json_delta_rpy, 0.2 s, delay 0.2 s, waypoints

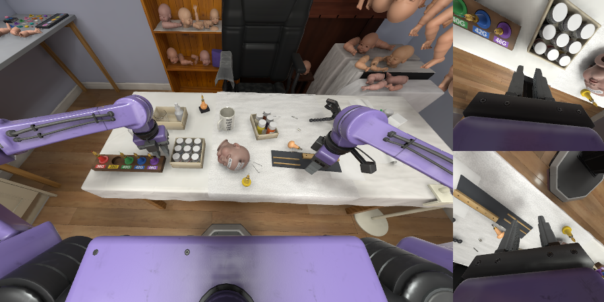R 353 -302 182, 0 -1 -100, -71 70 -1, 40. L 417 243 161, 0 0 -100, 23 -97 0, 23. Base. Head 0 58. Camera 119 0 652, 53 0 -85, 0 -100 0

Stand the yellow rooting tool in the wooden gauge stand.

{"right": {"position": {"x": 0.7, "y": -0.5, "z": -0.1}, "rotation": {"roll": 0.1, "pitch": 0.0, "yaw": 0.0}}, "left": {"position": {"x": -24.5, "y": -135.5, "z": -4.0}, "rotation": {"roll": -0.4, "pitch": 0.1, "yaw": 31.2}}, "base": {"forward": 0.5, "left": 0.0, "turn_left": 0.0}, "head": {"pan": -0.1, "tilt": -0.1}}
